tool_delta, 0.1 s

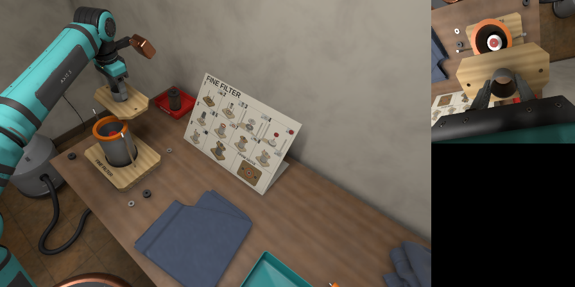R -318 538 677, 0 100 0, -75 0 66, 49. Base. Camera 1654, 1 76 65, 100 -1 0

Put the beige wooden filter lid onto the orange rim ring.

R538493501500500500490 B500500500
